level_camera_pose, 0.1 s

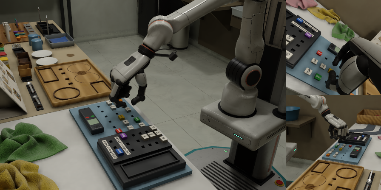R -39 579 1000, 1 100 -1, -89 0 -46, 7, tips 25 46 155, 25 87 157, 9 61 103, -14 58 91, -31 56 81. Camera 655, 1 47 88, 100 -2 0
R490645500501600499411500454007t500500500i500500500m500500500r500500500l500500500

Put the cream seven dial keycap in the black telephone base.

R483646510500600500411500454006i500499500m500501501r500500503l500500502
